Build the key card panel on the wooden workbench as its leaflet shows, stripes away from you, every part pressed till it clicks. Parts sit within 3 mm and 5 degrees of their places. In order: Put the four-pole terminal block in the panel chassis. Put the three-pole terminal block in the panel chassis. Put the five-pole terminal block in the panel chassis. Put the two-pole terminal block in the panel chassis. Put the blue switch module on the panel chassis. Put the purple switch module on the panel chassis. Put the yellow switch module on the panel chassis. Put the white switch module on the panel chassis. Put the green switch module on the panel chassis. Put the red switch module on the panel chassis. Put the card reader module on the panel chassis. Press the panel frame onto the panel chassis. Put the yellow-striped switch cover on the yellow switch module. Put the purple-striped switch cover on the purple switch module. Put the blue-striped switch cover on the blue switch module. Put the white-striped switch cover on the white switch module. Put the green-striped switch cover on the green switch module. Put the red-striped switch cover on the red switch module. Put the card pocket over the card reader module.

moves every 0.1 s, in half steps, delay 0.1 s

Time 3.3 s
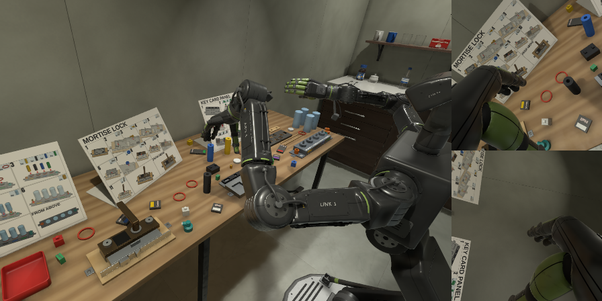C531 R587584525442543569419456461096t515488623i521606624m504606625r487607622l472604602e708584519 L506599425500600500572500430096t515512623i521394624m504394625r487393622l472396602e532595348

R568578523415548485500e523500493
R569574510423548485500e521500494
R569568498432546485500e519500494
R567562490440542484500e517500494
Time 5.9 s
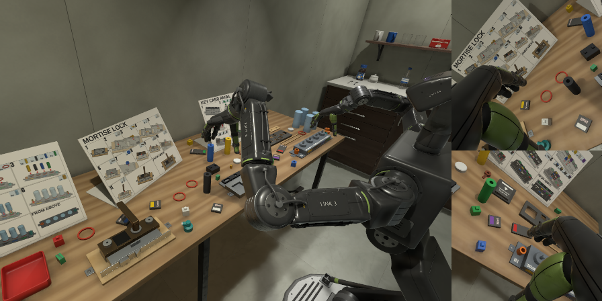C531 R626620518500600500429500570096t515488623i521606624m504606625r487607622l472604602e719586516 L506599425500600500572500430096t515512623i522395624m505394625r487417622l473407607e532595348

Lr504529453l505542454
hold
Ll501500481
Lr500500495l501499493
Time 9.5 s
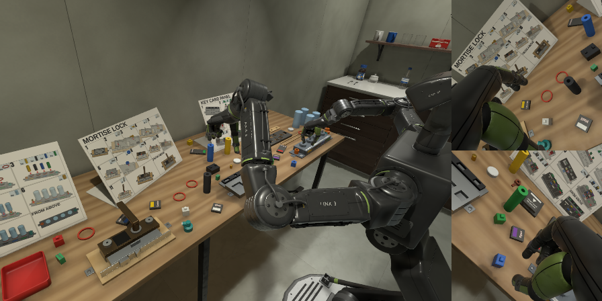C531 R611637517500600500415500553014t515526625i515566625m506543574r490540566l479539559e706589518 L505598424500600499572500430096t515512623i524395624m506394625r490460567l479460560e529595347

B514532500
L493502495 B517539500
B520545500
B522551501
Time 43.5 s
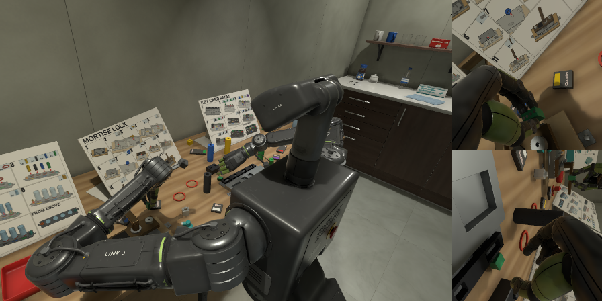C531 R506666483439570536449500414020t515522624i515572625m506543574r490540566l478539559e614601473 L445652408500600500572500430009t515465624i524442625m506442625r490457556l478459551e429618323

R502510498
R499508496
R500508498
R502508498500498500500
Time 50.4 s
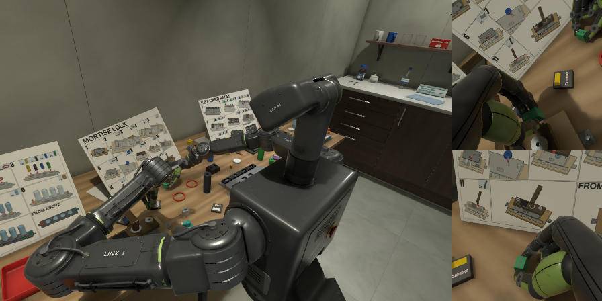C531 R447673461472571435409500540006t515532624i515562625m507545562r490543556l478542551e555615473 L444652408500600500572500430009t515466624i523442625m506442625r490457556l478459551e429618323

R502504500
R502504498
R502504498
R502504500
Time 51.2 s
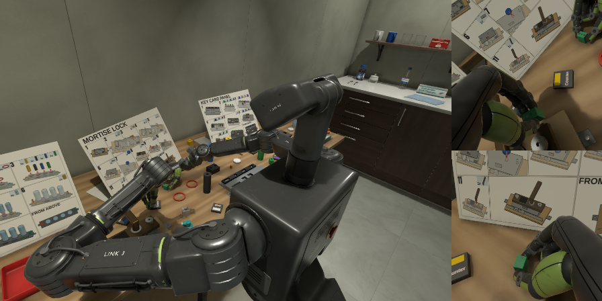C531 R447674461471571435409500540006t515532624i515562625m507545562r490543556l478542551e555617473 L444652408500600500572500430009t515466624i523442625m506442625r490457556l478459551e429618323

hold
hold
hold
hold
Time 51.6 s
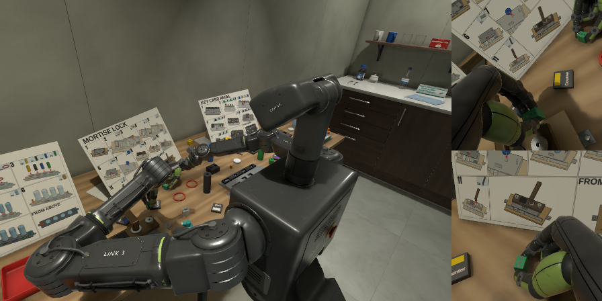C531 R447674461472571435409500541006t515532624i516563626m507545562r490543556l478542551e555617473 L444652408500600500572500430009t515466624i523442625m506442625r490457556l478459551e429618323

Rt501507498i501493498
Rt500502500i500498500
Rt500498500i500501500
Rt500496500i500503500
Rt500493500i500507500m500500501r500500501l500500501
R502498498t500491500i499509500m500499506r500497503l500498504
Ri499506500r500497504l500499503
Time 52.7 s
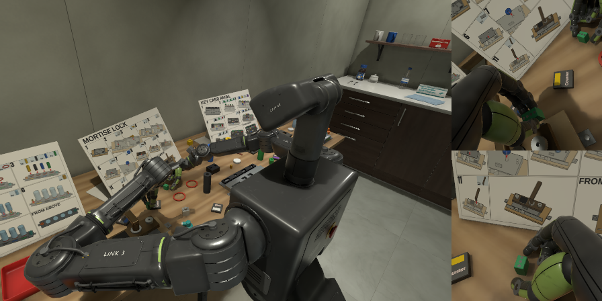C531 R447674461472571435409500540021t515522624i515572626m507544572r490541563l478540557e555617473 L444652408500600500572500430009t515466624i523442625m506442625r490457556l478459551e429618323

Rm500500502r500500502
Rr500500502
Rr500500502l501500501
hold
R502492500r500500501l501499501 L502492500
R502478500 L502478500
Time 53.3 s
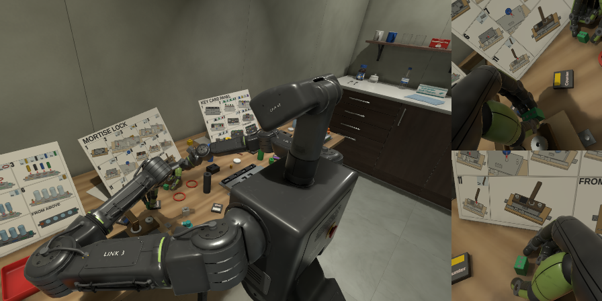C531 R447674461472571435409500540021t515521624i515572626m507543574r490541566l479540559e555616473 L444652408500600500572500430009t515466624i523442625m506442625r490457556l478459551e429617323

R504468497 L502470500
R502478498e504502501 L504480499
R502490498e504526497
Re505534495
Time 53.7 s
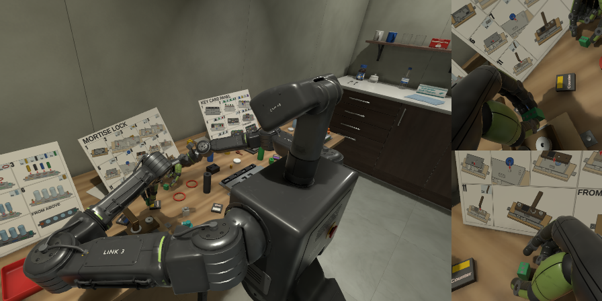C531 R447670461472571436409500540021t515521624i515572626m507543574r490541566l479539560e556616473 L445648408500600500572500430009t515466624i523442625m506442625r490457556l478459551e429616324

Re507532494
Rt500501500e505532493
R502478500500502500500 L502482498
R503448504502504500500 L502458498
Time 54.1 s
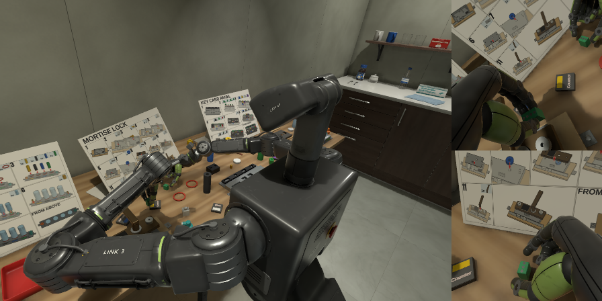C531 R447668461471571436409500541021t515522624i515572626m507543574r490541566l479539560e558621473 L445647408501600500572500431009t515466624i523442625m506442625r490457556l478459551e429615324

R506446511505512497500 L502454500
R510468520511524494500i500499500 L502466500
R513486526515532493500 L502476500
R513490526513534491500 L502484500
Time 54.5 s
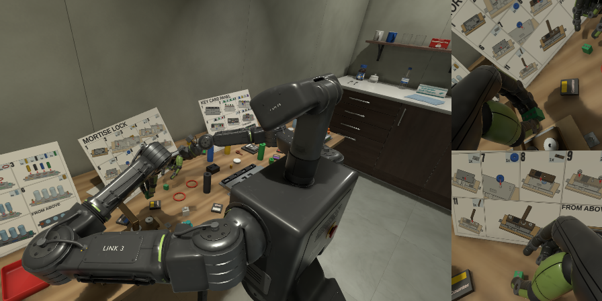C531 R448661465465577447417500555020t515522624i515572626m507543574r490541566l479539560e561606476 L445639408501600500572500430009t515466624i523442625m506442625r490457556l478459551e428612326

R513492524510532490500 L502492498500500502500
R513494524510530490500e493454497
R513496524512530489500e498480498
R515498525513538485500e493492497 L502496500
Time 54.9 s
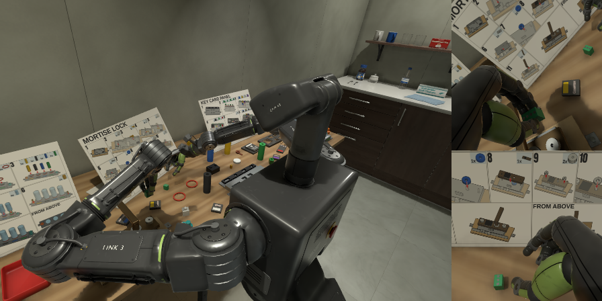C531 R451661472460584463432500573020t515522624i515571626m507543574r490541566l479539559e560595477 L445638408500600500572500430009t515466624i523442625m506442625r490457556l478459551e428611326

R520496527514550481500e482488493
R525494522516554476500 L502498500
R527492513513556475500
R531496502511556471500
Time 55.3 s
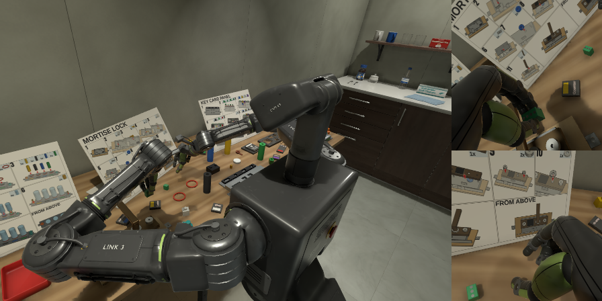C531 R456660478464593487466500594020t515522624i515571626m507543574r490541566l479539560e555592474 L445638408500600500572500430009t515466624i523442625m506442625r490457556l478459551e428611326

R537498492506556470500e441478471
R542496483504556471500
R544496475500556471500
R543498471498552472500
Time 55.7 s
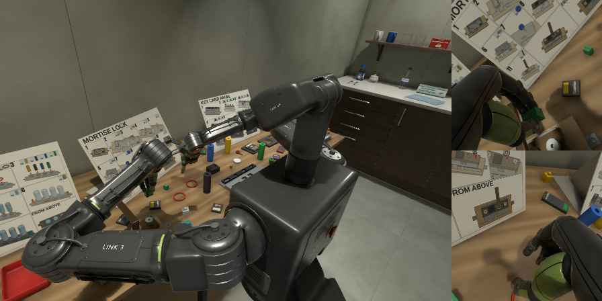C531 R465660476482598502507500600020t515522624i515571626m507543574r490541566l479539560e543589469 L445638408500600500572500430009t515466624i523442625m506442625r490457556l478459551e428611326

R540500474494548473500
R533500479494538479500
R525500483495528485500e476502482
R516498489496516491500
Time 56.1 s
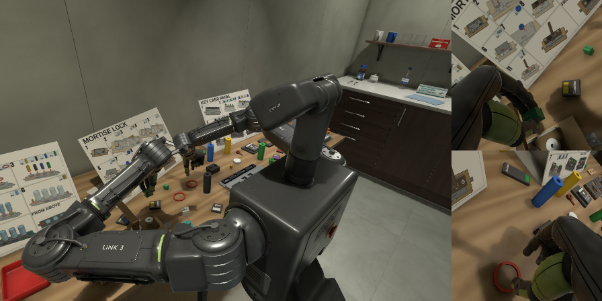C531 R472660471498600502536499593020t515522624i515571626m507543574r490541566l479539560e536589464 L445638408500600500572500430009t515466624i523442625m506442625r490457556l478459551e428611326

hold
Lt502480493i499510496m499507497
R502500500
hold
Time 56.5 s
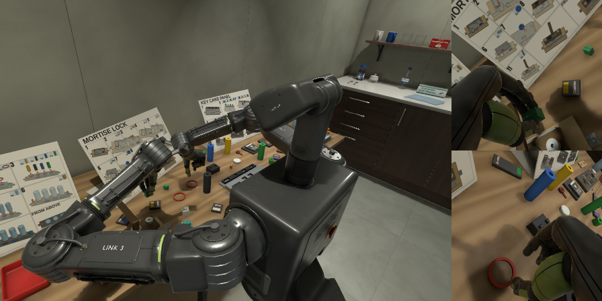C531 R473660471499600501538500592020t515522624i515571626m507543574r490541566l479539560e535589464 L445638408500600500572500430009t515466624i524442625m506442625r490457556l478459551e428612326

hold
hold
hold
L502498502
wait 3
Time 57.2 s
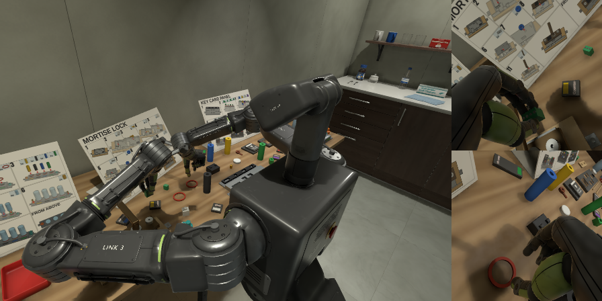C531 R473660471500600501538500592020t515522624i515571626m507543574r490541566l479539560e535589464 L445638409500600500572500430009t515466624i524442625m505442625r490457556l478459551e428612326

B502505500
B507518499
B514532499
L490502492 B518542499
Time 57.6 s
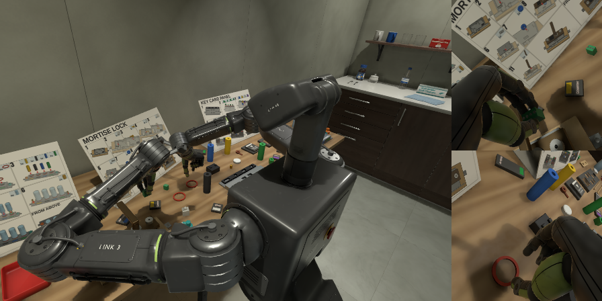C531 R468660469499600500538500592020t515522624i515571626m507543574r490541566l479539560e528589460 L439638406499600500572501430009t515466624i524442625m505442625r490457556l478459551e421612323

B520546499
B518543499
B514533499
B508519499
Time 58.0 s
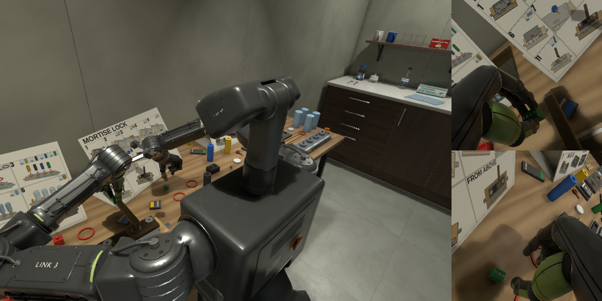C531 R447660460500600501539499592020t515522624i515571626m507543574r490541566l479539559e511589453 L418639397501600500572500430009t515466624i524442625m505442625r490457556l478459551e402612316

hold
hold
L504496501
hold
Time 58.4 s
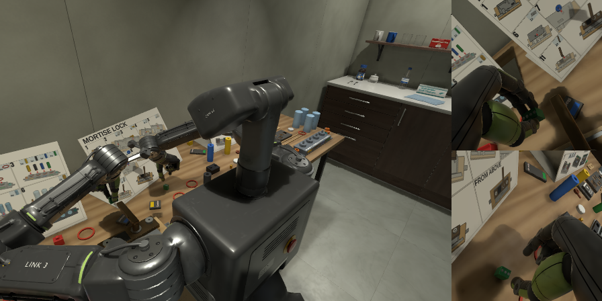C531 R448660460499600500539500592020t515522624i515571626m507543574r490541566l479539559e510589453 L419638398499600500571501430009t515466624i524442625m505442625r490457556l478459551e401611316

hold
hold
hold
hold
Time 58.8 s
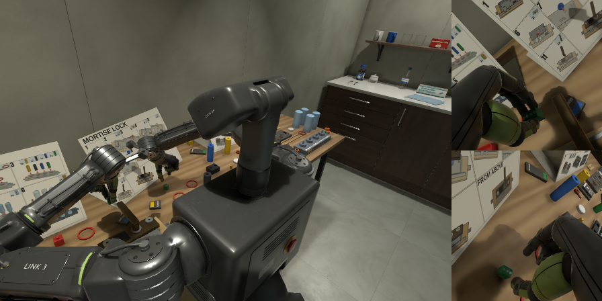C531 R447660460500600501539500592020t515522624i515571626m507543574r490541566l479539559e509589452 L418638398500600500572500430009t515466624i524442625m505442625r490457556l478459551e401612316

hold
hold
R500510500
R496524499
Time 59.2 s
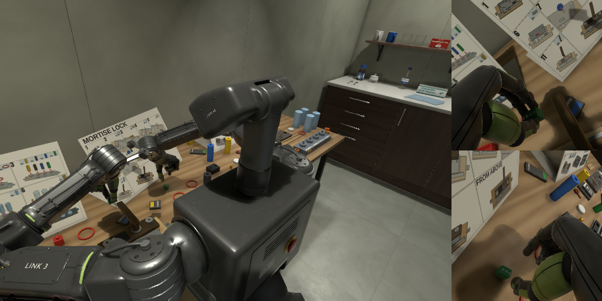C531 R447661460499600501539500592020t515522624i515571626m507543574r490541566l479539559e509590452 L418638398500600500571500430009t515466624i524442625m505442625r490457556l478459551e401612316

R496532499500498498500
R498534500 L502498500
R502534500
R502530500
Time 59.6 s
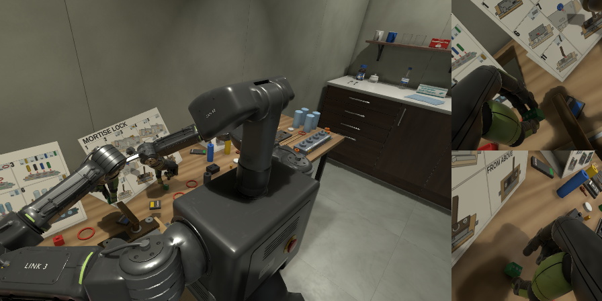C531 R446669460501600500538500593020t515522624i515571626m507543574r490541566l479539559e507595451 L418638398500600500571500430009t515466624i524442625m505442625r490457556l478459551e401612316

R502522500
R502514500
hold
hold
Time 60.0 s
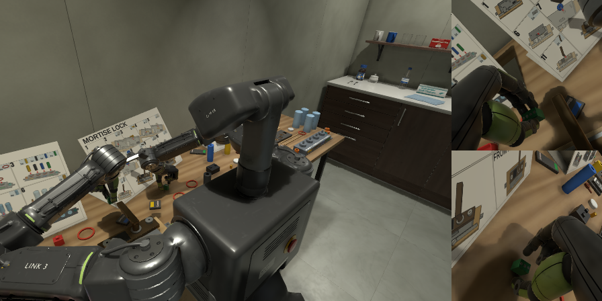C531 R446673460501600500538499593020t515522624i515571626m507543574r490541566l479539559e506597451 L418638398500600500571500430009t515466624i524442625m505442625r490457556l478459551e401612316

hold
R504498499498500502500
R504502501
R502504502
R502506500
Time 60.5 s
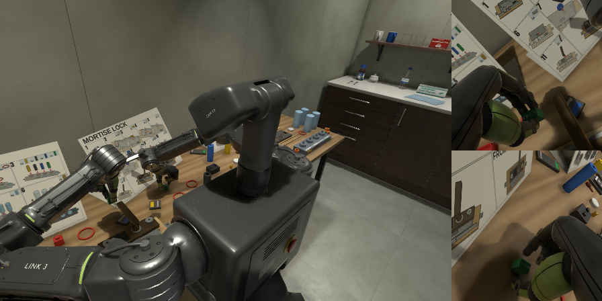C531 R446673460500600500538500593020t515522624i515571626m507543574r490541566l479539559e507598451 L418638398500600500571500430009t515466624i524442625m505442625r490457556l478459551e401612316

R502504498
R502504500
R502504500
R502506500
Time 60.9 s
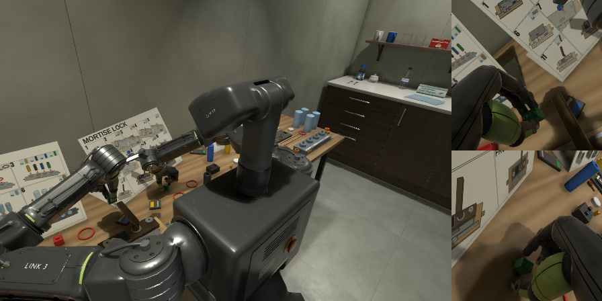C531 R446675460500600500538500593020t515522624i515571626m507543574r490541566l479539559e507599451 L418638398500600500571500430009t515466624i524442625m505442625r490457556l478459551e401612316

R502506500
R502498500
hold
hold
hold
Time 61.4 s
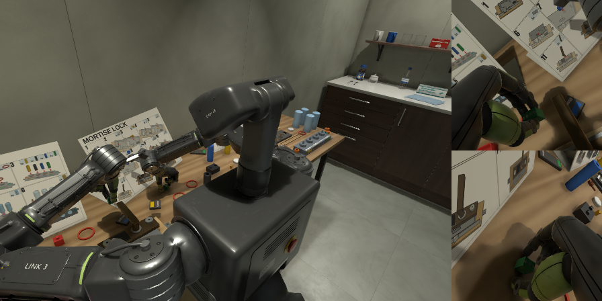C531 R446675460500600500538500593020t515522624i515571626m507543574r490541566l479539559e507599451 L418638398500600500571500430009t515466624i524442625m505442625r490457556l478459551e401612316

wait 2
Ri500500499
R504492499
R504486499t500504501i500496500
R502482500t500504500i500495500
R502484500i500497500
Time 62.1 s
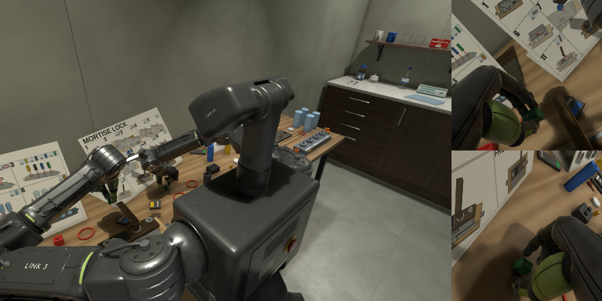C531 R446673460500600500538500593016t515525625i515568625m507544574r490541566l479539559e507598451 L418638398500600500571500430009t515466624i524442625m505442625r490457556l478459551e401612316

Rt501507499i501495499m500500499
R502494500t501513497i501489497m500500497r500500497l500500498
Rt500502500i500498500m499500500r500499500l500500499
Rt500505499i500494499m500500499r500500499l500500499
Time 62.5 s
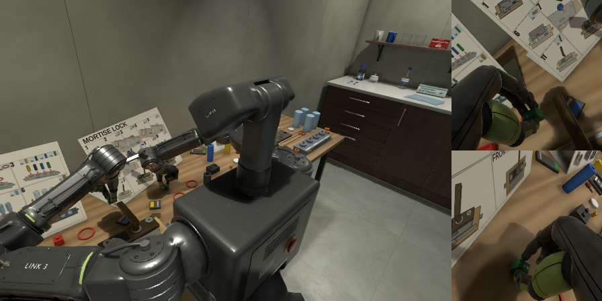C531 R446672460500600500538500593003t516534623i516561624m507543572r490540564l479539558e507597452 L418638398500600500571500430009t515466624i524442625m505442625r490457556l478459551e401612316

Rt500499500i500501500m500500501r500500501l500500501
Rt500509498i501492498m500500498r500501498l500501499
Rt501516495i502485495m500500497r500500497l501500497
Rt502516495l501501497
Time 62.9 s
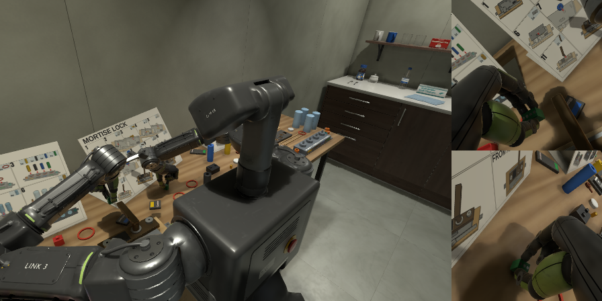C531 R446672460500600500538500593001t515535623i516559624m506544571r490541563l479540557e507597452 L418638398500600500571500430009t515466624i524442625m505442625r490457556l478459551e401612316

Rt502516494i503484494m500500497r500500497l501501498
Rt502517494i503484494m500500497r500500497l500500498 Lt503480493i498511496
Rm500500497l500500498
Rm500500497r500501497l500500498
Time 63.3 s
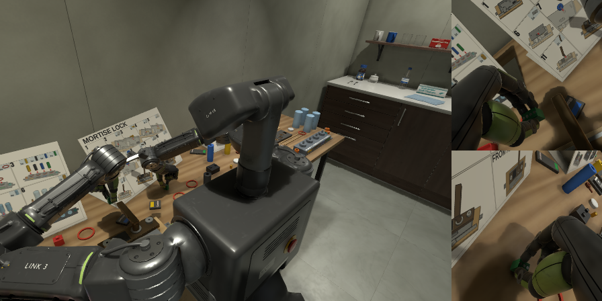C531 R446672460500600500538500593001t515536623i516559624m507544567r490540560l479540554e507597452 L418638398500600500571500430009t515466624i525443625m505442625r490457556l478459551e401612316

Rm500500497r500501497l500501498
R504496499
R504484499m500501498r500501498l500501498
R502470502
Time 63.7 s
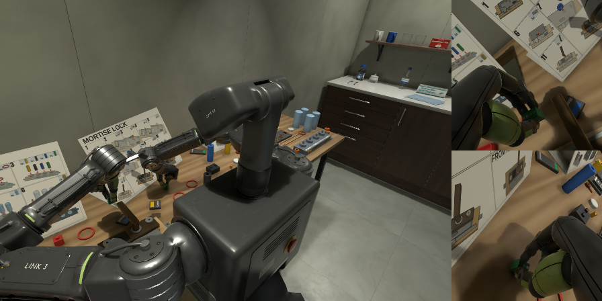C531 R446670460500600500538500593001t515536623i516559624m507544564r490541557l478541552e508597452 L418638398500600500571500430009t515466624i525442625m505442625r490457556l478459551e401612316

R507454503
R513444503m500501499r499502499
R524442509
R533448514500500498500e532464516
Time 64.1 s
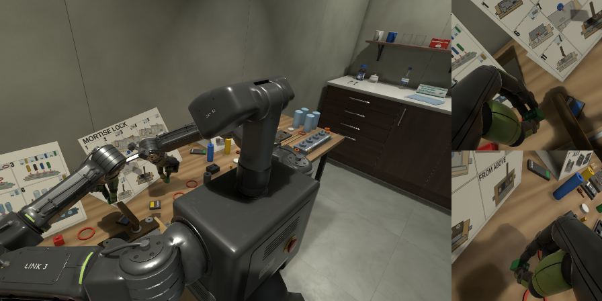C531 R448660461499600500538500593001t515536623i516559624m507545563r490543556l478541551e512591454 L418638398500600500571500430009t515466624i525442625m505442625r490457556l478459551e401612316

R533458514
R525470511
R513484505
hold
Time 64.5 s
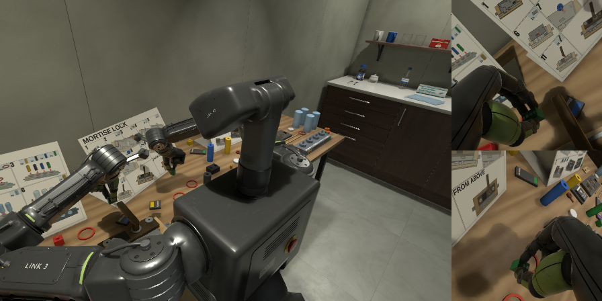C531 R454653463500600500538500593001t515536623i516559624m507546563r490543556l478541551e517586456 L418638398500600500571500430009t515466624i525442625m505442625r490457556l478459551e401612316

hold
hold
B499495500
B498487500
B497477500
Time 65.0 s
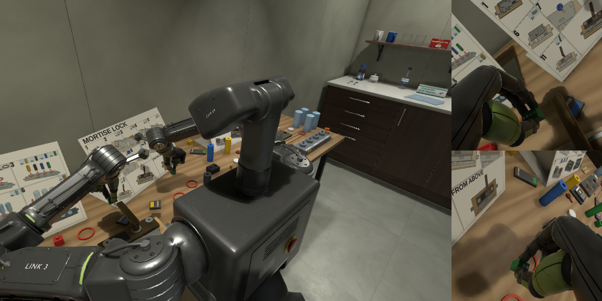C531 R455653464501600500538500593001t515536623i516559624m507546563r490543556l478541551e519586458 L419638398500600500572500430009t515466624i525442625m505442625r490457556l478459551e403612317

B497468499
B496460499
B494453500
Lt504480493i497512495 B493447500
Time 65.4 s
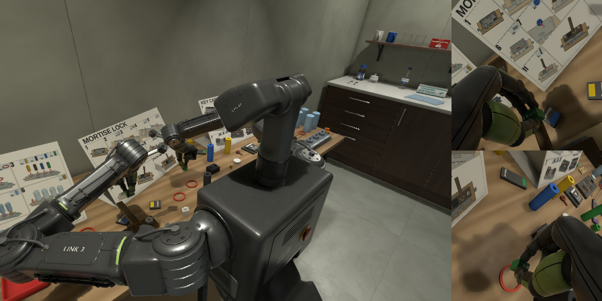C531 R469653476501600500538500592001t515536623i516559624m507546563r490543556l478541551e532586469 L433638410500600500571500430009t515466624i525442625m505442625r490457556l478459551e416611329

B493443500
Rt503517494 B493439499
B492437499
B492435499
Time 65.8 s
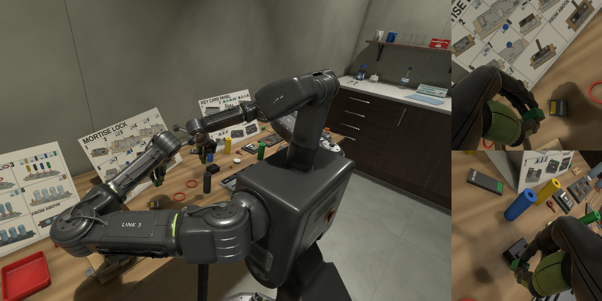C531 R490653493500600500538500592001t516536623i516559624m507546563r490543556l478541551e553586486 L454638427500600500571500430009t515466624i524443625m505442625r490457556l478459551e437612345

B492435500
B493437500
B493441499
B493446499
